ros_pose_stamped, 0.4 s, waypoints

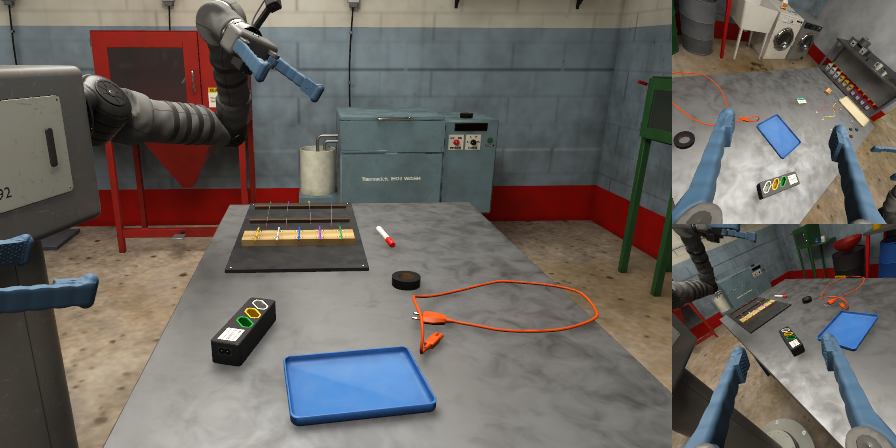R 371 -238 254, 21 94 -25, 95 -26 -19, 95. L 443 260 416, 77 -48 -42, -39 -87 30, 122. Camera 795 -630 466, -27 91 -31, 96 29 0
right_pose: {position: {x: 0.3707, y: -0.2382, z: 0.2539}, orientation: {x: -0.662, y: -0.432, z: -0.438, w: 0.427}}
right_gripper: {position: 0.0950}
left_pose: {position: {x: 0.4426, y: 0.2599, z: 0.4158}, orientation: {x: 0.838, y: -0.096, z: 0.484, w: 0.233}}
left_gripper: {position: 0.1218}

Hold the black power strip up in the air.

right_pose: {position: {x: 0.3903, y: -0.1436, z: 0.2010}, orientation: {x: -0.691, y: -0.544, z: -0.341, w: 0.332}}
right_gripper: {position: 0.0700}
left_pose: {position: {x: 0.5497, y: 0.2524, z: 0.2940}, orientation: {x: 0.928, y: -0.064, z: 0.332, w: 0.157}}
left_gripper: {position: 0.0502}
